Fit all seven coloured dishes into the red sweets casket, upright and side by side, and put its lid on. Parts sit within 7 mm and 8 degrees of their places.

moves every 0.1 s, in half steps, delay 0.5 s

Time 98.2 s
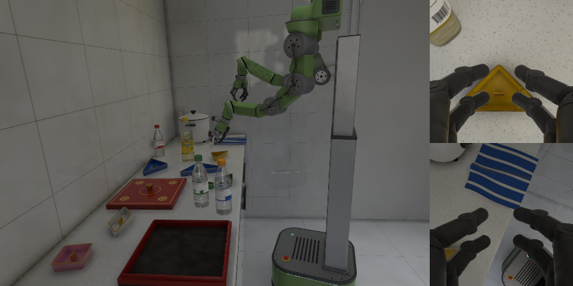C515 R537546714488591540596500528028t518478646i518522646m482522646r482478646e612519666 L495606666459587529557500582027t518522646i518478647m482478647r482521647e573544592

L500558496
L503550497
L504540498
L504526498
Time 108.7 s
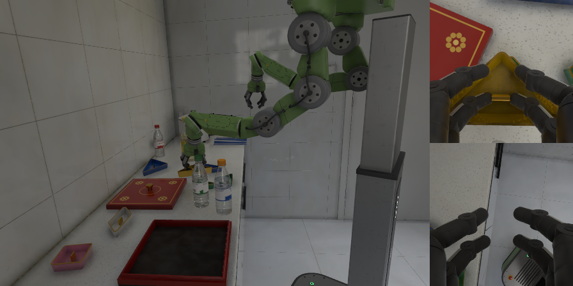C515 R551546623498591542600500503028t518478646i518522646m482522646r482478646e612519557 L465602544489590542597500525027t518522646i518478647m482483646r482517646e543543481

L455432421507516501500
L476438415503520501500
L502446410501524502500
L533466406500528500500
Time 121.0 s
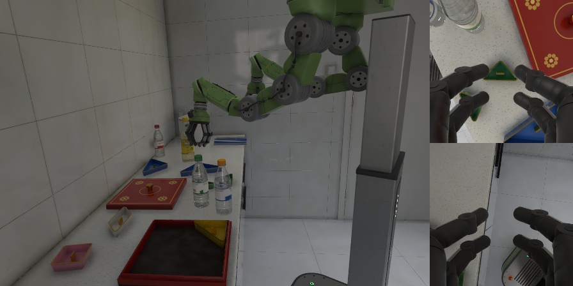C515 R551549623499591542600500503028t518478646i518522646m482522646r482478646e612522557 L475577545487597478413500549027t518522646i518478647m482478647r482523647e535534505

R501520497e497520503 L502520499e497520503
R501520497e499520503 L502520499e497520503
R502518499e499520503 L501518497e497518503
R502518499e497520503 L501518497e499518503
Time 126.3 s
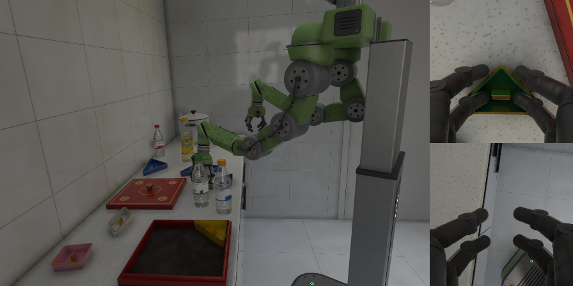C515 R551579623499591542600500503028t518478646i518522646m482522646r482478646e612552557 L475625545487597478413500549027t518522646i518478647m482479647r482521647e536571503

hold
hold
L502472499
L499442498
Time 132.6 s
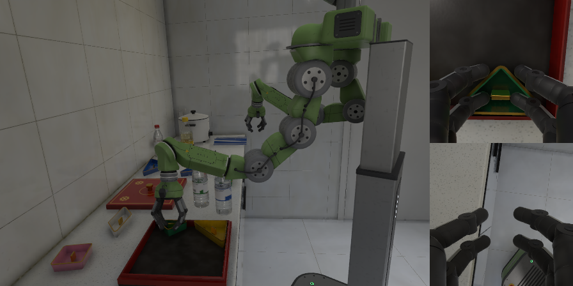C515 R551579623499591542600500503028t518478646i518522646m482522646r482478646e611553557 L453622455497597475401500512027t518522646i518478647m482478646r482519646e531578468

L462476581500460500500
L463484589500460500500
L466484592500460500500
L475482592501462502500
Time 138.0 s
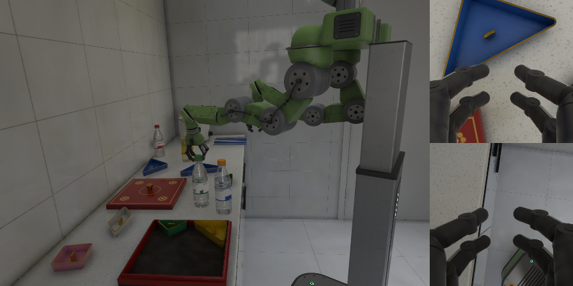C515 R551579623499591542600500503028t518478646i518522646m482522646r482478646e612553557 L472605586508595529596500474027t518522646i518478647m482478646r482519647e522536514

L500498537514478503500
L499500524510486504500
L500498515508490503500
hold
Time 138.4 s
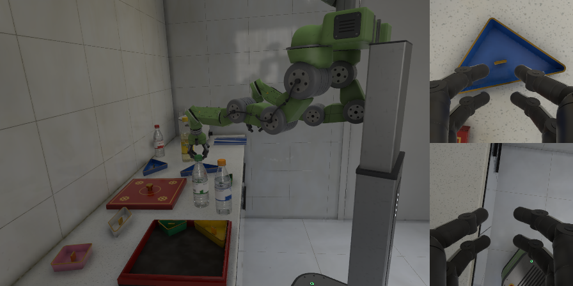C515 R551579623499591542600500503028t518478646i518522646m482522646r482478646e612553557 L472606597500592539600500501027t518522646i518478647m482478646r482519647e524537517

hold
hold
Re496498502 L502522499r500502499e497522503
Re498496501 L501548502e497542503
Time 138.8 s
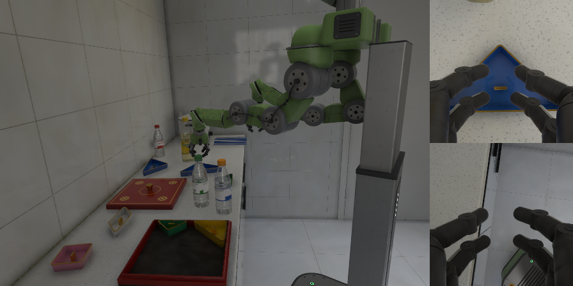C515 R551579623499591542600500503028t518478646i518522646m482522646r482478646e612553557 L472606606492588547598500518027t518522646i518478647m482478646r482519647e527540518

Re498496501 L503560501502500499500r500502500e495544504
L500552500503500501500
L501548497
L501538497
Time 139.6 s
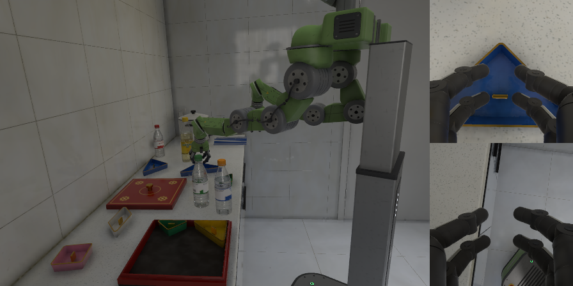C515 R551579623499591542600500503028t518478646i518522646m482522646r482478646e612552557 L471618608490587549598500520027t518522646i518478647m482478646r482521647e526548519

L501498497
hold
hold
Lm500509500r500491500
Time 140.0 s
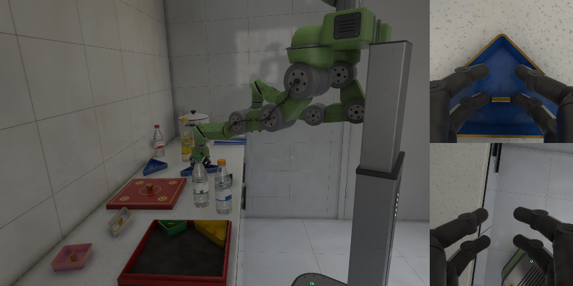C515 R551579623499591542600500503028t518478646i518522646m482522646r482478646e612552557 L471624608490587549598500520027t518522646i518478647m482478646r482522647e526549520

Lm500517494r500483494
Lm500517493r500483493
Lm500517493r500483493
Lm500517493r500483493
hold
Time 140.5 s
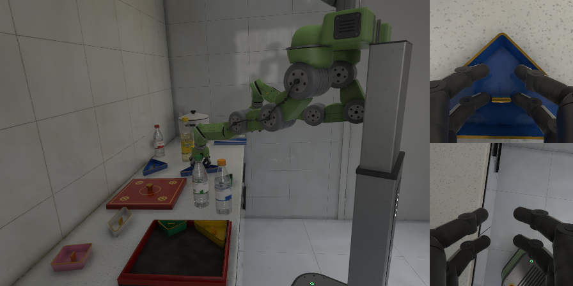C515 R551579623499591542600500503028t518478646i518522646m482522646r482478646e612552557 L471625608490587549598500520027t518522646i518478647m482479646r482521647e526549520

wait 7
L501468497
L500440496
L497418482500504500500
L493412462500506500500
L482428434500510500500
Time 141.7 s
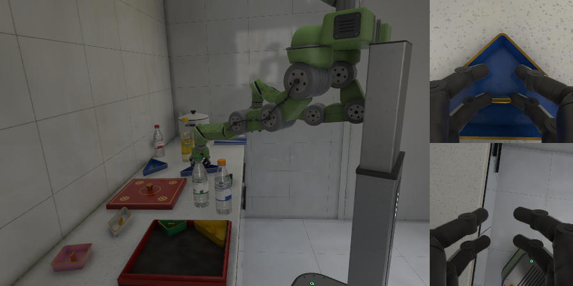C515 R551579623499591542600500503028t518478646i518522646m482522646r482478646e612552557 L471625608490587549598500520027t518522646i518478647m482483646r482517646e526549520

L472460410499514498500
L464478396499516498500
L461480395500518500500
L458478398500520500500
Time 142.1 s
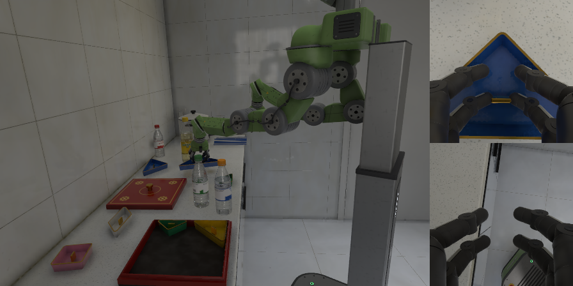C515 R551579623499591542600500503028t518478646i518522646m482522646r482478646e612552557 L470612606490586549598500518027t518522646i518478647m482483646r482517646e527548518

L455476400499524498500
L450474404497526499500e450480468
L447472407498528501500
L443470409500530500500
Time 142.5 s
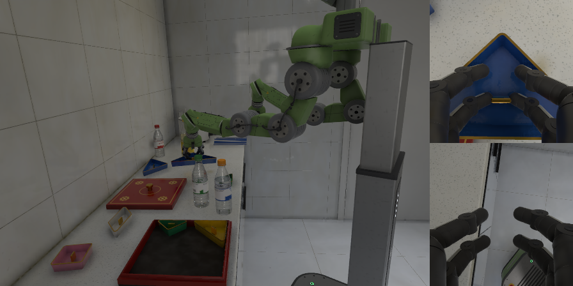C515 R551579623499591542600500503028t518478646i518522646m482522646r482478646e612552557 L464604587495586550600500509027t518522646i518478647m482483646r482517646e526549506

Re496498502 L439468410499528498500e429458475
Re498498501 L439470410497526499500e429460475
Re498496501 L443472409498522501500e434462471
L449478406500514500500e449466465
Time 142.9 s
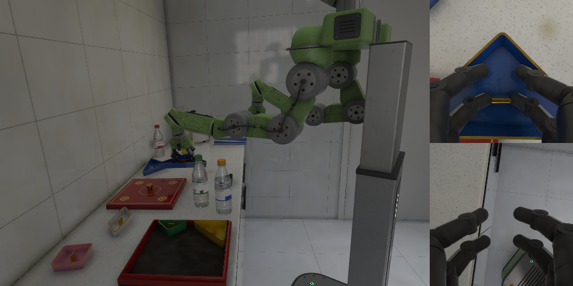C515 R551579623498591542600500503028t518478646i518522646m482522646r482478646e612552557 L453599567504586550600501491027t518522646i518478647m482483646r482517646e519547497

Re495502504 L458484403500506500500e459474458
L473494398498498501500
L489500394499490503500
L506510394498484501500
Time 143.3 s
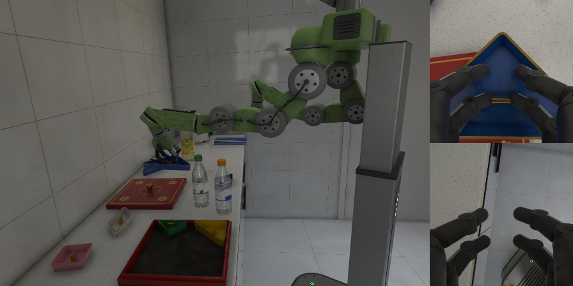C515 R551579623499591542600500503028t518478646i518522646m482522646r482478646e612552557 L440594548515586548596500471027t518522646i518478647m482483646r482517646e505539491

L518514395500480500500
L527516396500480500500
L532518398500482500500
L534516399499486498500
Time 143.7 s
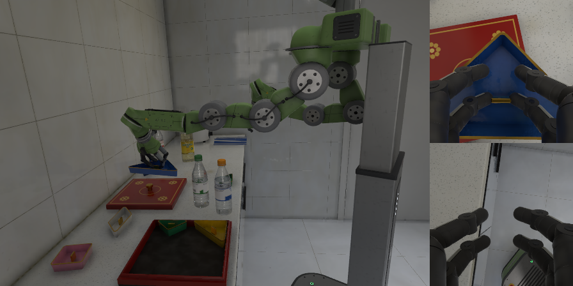C515 R551579623499591542600500503028t518478646i518522646m482522646r482478646e612552557 L431592526516586548595500468027t518522646i518478647m482483646r482517646e497535482

L539516400499488498500
L539516400497490499500
L539514400499490498500
L539512400
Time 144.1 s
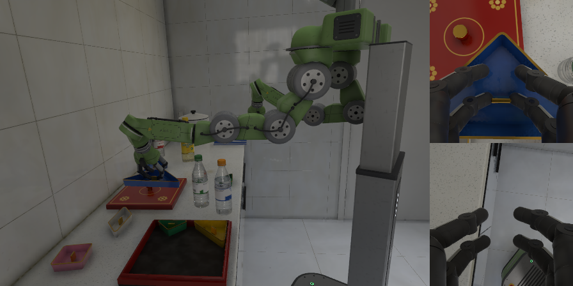C515 R551579623499591542600500503028t518478646i518522646m482522646r482478646e612553557 L434595503508586550598501482027t518522646i518478647m482483646r482517646e505543470

L539512400500496500500
L539510400
L539508400
L539506400
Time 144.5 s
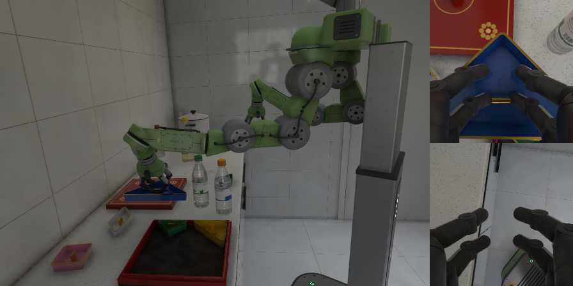C515 R551579623499591542600500503028t518478646i518522646m482522646r482478646e612553557 L441599481504586550600501491027t518522646i518478647m482483646r482517646e514548460

Re498498501 L538506398e507502458
L538504398497502499500
L538504398497504499500
L538504398498506501500
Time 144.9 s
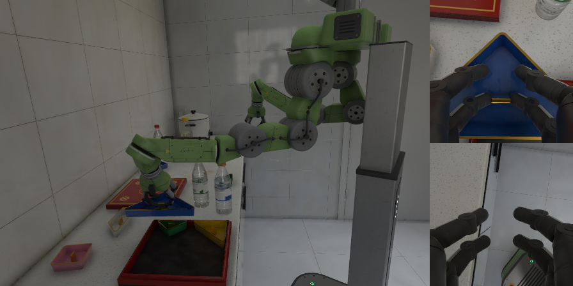C515 R551579623499591542600500503028t518478646i518522646m482522646r482478646e612553557 L448602459502586551600501494027t518522646i518478647m482483646r482517646e520550451

L536504403498506501500
L530502416
L525500434497504499500
L520498455
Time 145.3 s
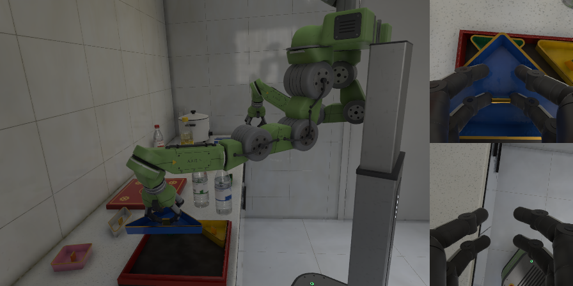C515 R551579623499591542600500503028t518478646i518522646m482522646r482478646e612552557 L456604437503586551600500493027t518522646i518478647m482483646r482517646e522550442

L514496471498502501500
L509498485
hold
hold
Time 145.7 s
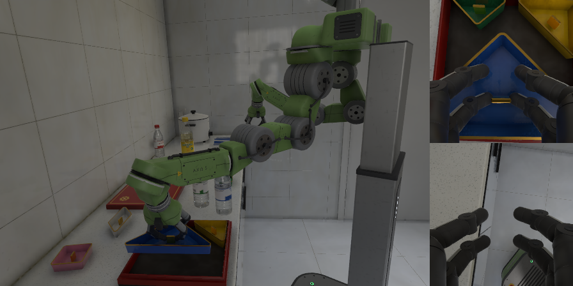C515 R551579623499591542600500503028t518478646i518522646m482522646r482478646e612552557 L462606417505586551599500490027t518522646i518478647m482483646r482517646e522547431

hold
hold
hold
L503496501
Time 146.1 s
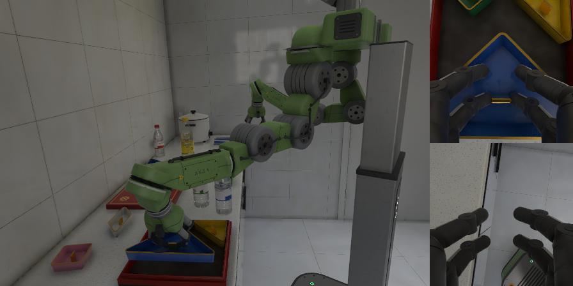C515 R551579623499591542600500503028t518478646i518522646m482522646r482478646e612552557 L464606411506586550599500488027t518522646i518478647m482483646r482517646e522546427

L503496503
hold
hold
hold
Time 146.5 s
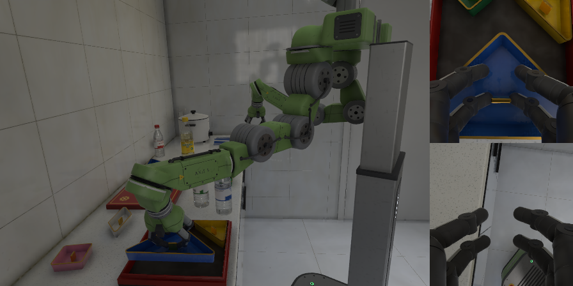C515 R551579623499591542600500503028t518478646i518522646m482522646r482478646e612552557 L464606411506587550599500488027t518522646i518478647m482483646r482517646e522546427

L503526501497500499500
L504552500
Re498498501 L503554503498502501500e499544503
L503542501
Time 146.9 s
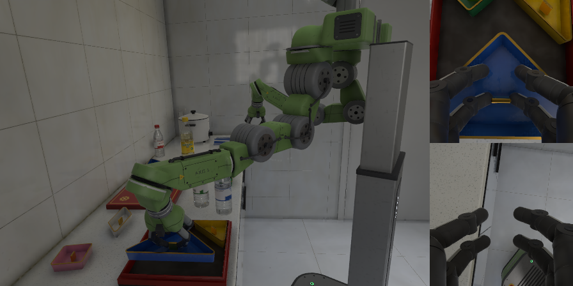C515 R551579623499591542600500503028t518478646i518522646m482522646r482478646e612552557 L464606412506587550599500488027t518522646i518478647m482483646r482517646e522546428

L503532501498500501500
L504526500
L503516501
L502510499
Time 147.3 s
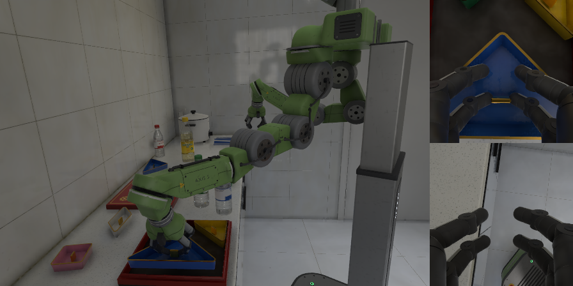C515 R551579623499591542600500503028t518478646i518522646m482522646r482478646e612552557 L464613412506587549599499488027t518522646i518478647m482483646r482517646e521550428

L502504499
hold
hold
Lm500492500r500508500
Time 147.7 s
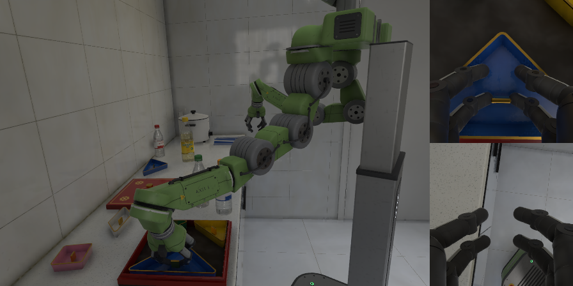C515 R551579623499591542600500503028t518478646i518522646m482522646r482478646e612552557 L464621412507587549599499488027t518522646i518478647m482483646r482517646e521555428

Lm500490500r500510500
Lm500490499r500510499
Lm500495500r500505500
Lm500501501r500499501
Lm500504501r500496501
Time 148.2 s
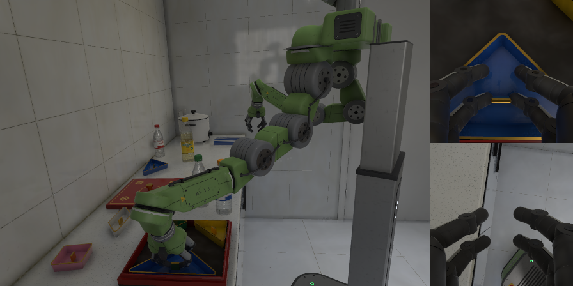C515 R551579623499591542600500503028t518478646i518522646m482522646r482478646e612552557 L464622412506587548599500488027t518522646i518478647m482483645r482518646e521556428

Lm500504501
hold
L503498501
hold
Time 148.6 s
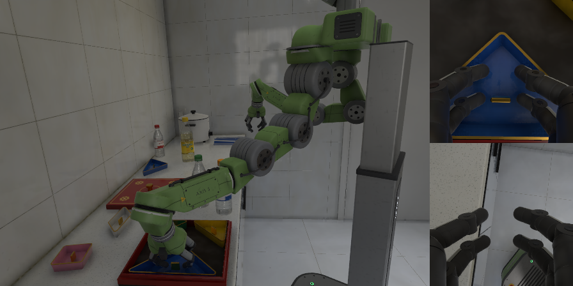C515 R551579623499591542600500503028t518478646i518522646m482522646r482478646e612552557 L464622412506587548599500488027t518522646i518478647m482473645r482527646e521556428

hold
L503472501500498500500
L502446504500494500500
L489436515500482500500
L474440530500470500500
L458456545503464501500
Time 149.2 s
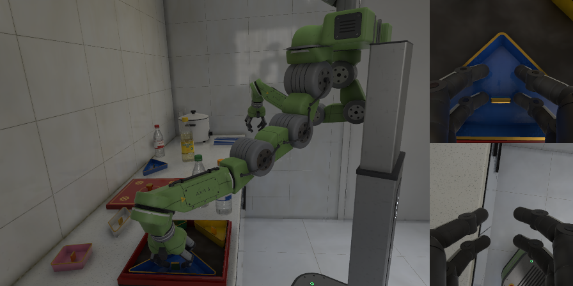C515 R551579623499591542600500503028t518478646i518522646m482522646r482478646e612552557 L464622412506587548599500488028t518522646i518478647m482477646r482523646e521556428

L448474554503464501500
L446484557502464499500
L446486557502464499500
Re502500499 L446488559501464502500e500520532
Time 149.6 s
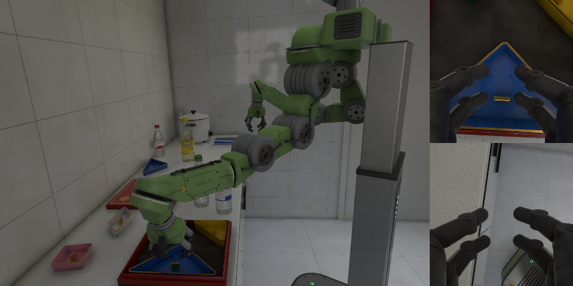C515 R551579623499591542600500503028t518478646i518522646m482522646r482478646e612552557 L463614413503588548600500494028t518522646i518478647m482477646r482523646e523553429

L446488559501464502500
L446490559501462502500
L446490557501462502500
L446492557501464502500
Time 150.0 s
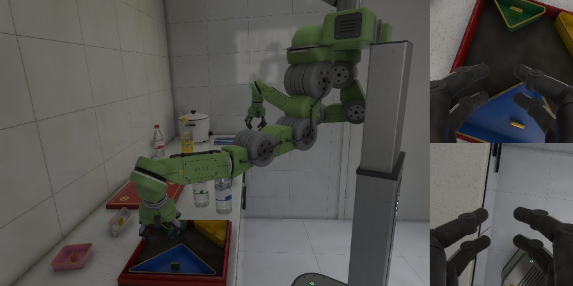C515 R551579623499591542600500503028t518478646i518522646m482522646r482478646e612552557 L452607424490587548598499521028t518522646i518478647m482477646r482523646e523552436

L446494557499464503500
L446496559499462503500
L448496558501462502500
L447498556501464502500
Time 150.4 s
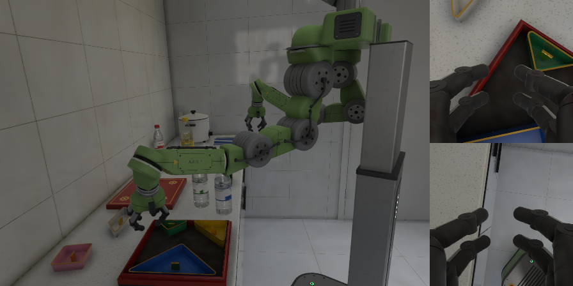C515 R551579623499591542600500503028t518478646i518522646m482522646r482478646e612552557 L439605437478587543588499547028t518522646i518478647m482477646r482523646e523555443

L446500557499464503500
L446500557499464503500
L447502556499464503500
L447502556499462503500
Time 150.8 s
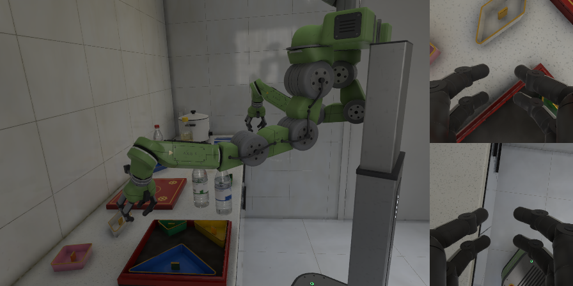C515 R551579623499591542600500503028t518478646i518522646m482522646r482478646e612552557 L427604449466587536572499569028t518522646i518478647m482477646r482523646e521556450

L449504555499464503500
L457502548499470503500
L468502537498476501500
L478500526500482500500
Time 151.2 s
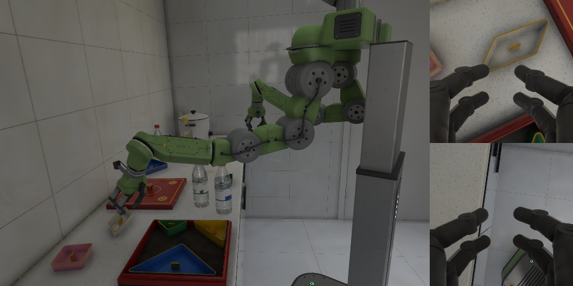C515 R551579623499591542600500503028t518478646i518522646m482522646r482478646e612552557 L414604461458587526551499586028t518522646i518478647m482477646r482523646e517556457

L488500518501488502500
L497498508
L501498502
hold
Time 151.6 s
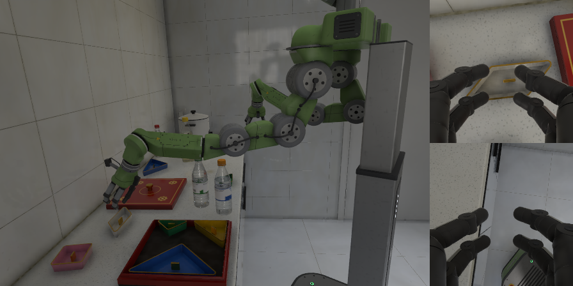C515 R551579623499591542600500503028t518478646i518522646m482522646r482478646e612552557 L403606473452587514527500596028t518522646i518478647m482477646r482523646e511552465

hold
L503522501500498500500
L503548503
L505558502
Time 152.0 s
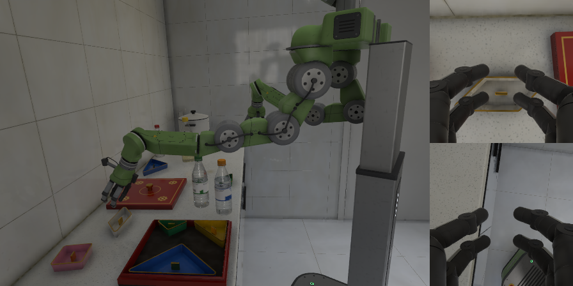C515 R551579623499591542600500503028t518478646i518522646m482522646r482478646e612552557 L399606477451587509518500598028t518522646i518478647m482477646r482523646e508550468

L504554500498500501500
L504548500
L503536501
L504524500
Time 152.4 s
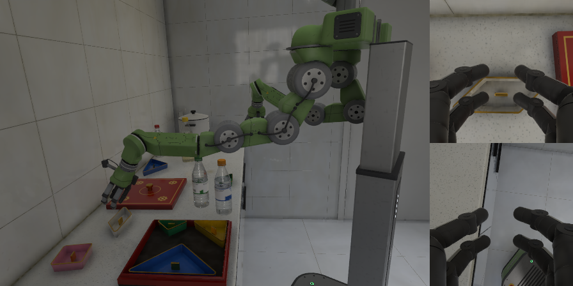C515 R551579623499591542600500503028t518478646i518522646m482522646r482478646e612552557 L399610477451587509517500598028t518522646i518478647m482477646r482523646e507551468

L504516500
L502506499
hold
hold
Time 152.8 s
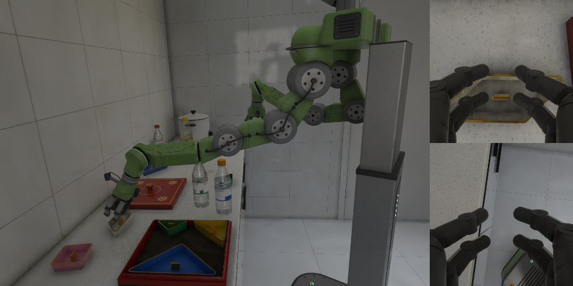C515 R551579623499591542600500503028t518478646i518522646m482522646r482478646e612552557 L399621477451587508517500598028t518522646i518478647m482477646r482523646e507554469

hold
Lm500512499r500488499
Lm500517494r500483494
Lm500517493r500483493
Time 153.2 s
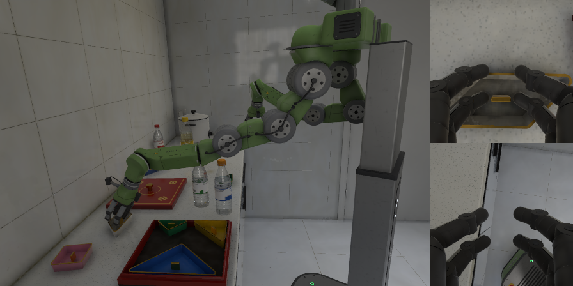C515 R551579623499591542600500503028t518478646i518522646m482522646r482478646e612552557 L399625477451587508517500598028t518522646i518478647m482477646r482523646e506554469

Lm500517493r500483493
Lm500517493r500483493
hold
hold
hold
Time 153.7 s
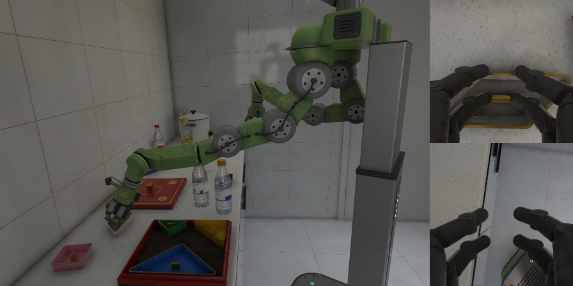C515 R551579623499591542600500503028t518478646i518522646m482522646r482478646e612552557 L399625477451587508517500598028t518522646i518478647m482483646r482518646e506555469

hold
hold
hold
L504494500
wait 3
L503470501
L504442498e506496500
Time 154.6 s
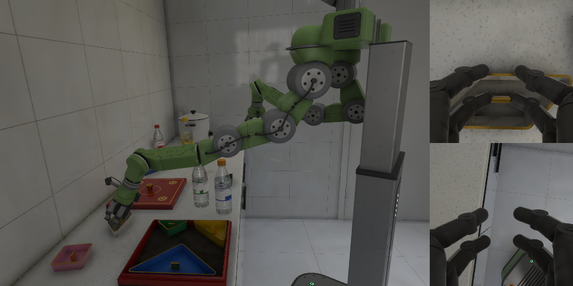C515 R551579623499591542600500503028t518478646i518522646m482522646r482478646e612552557 L399625477451587508517500598028t518522646i518478647m482483645r482518645e506555469

L516420491
L532416483
L555438465
L578472448500504500500
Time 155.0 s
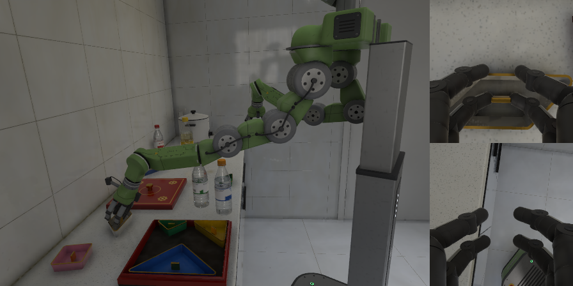C515 R551579623499591542600500503028t518478646i518522646m482522646r482478646e612552557 L400624477451587508517500598028t518522646i518478647m482483645r482518645e506555469

L590492439499510498500
L589496438499514498500
L586496436501516497500
L586498436501516497500
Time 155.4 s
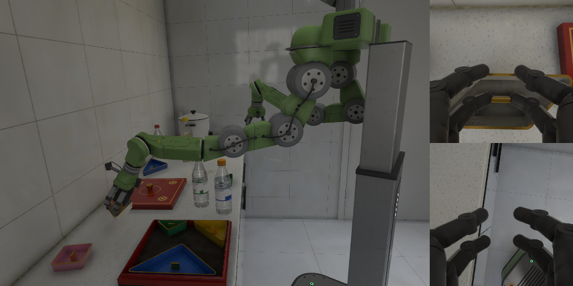C515 R551579623499591542600500503028t518478646i518522646m482522646r482478646e612552557 L403608474450586508517501599028t518522646i518478647m482483645r482518645e511555468

L586496436499512498500
L589496438499508498500e561518486
L589496438e561518490
L590496439e559512497
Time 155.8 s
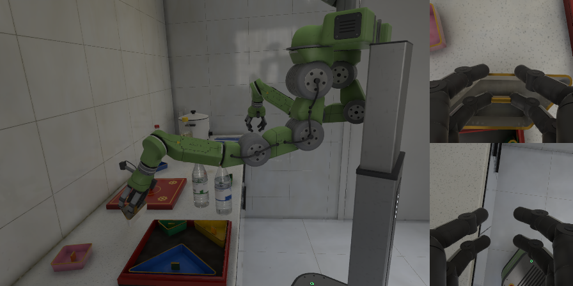C515 R551579623499591542600500503028t518478646i518522646m482522646r482478646e612552557 L422606461451586512525501597028t518522646i518478647m482483645r482518645e527561462

L590498441499496498500e562510503
L591500443499490498500
L594500444502488499500
L595500448502486499500
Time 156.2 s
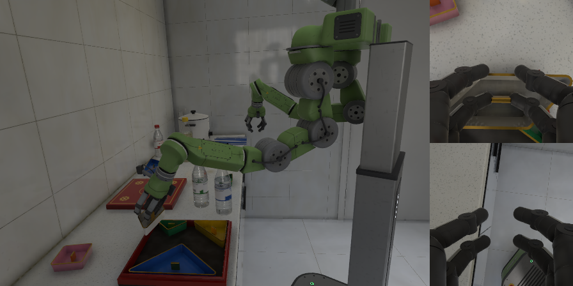C515 R551579623499591542600500503028t518478646i518522646m482522646r482478646e612552557 L440605448452586515532501595028t518522646i518478647m482483645r482518645e541566458

L596502450499484498500
L593502453499484498500
L582502462499486498500
L565500469499490498500
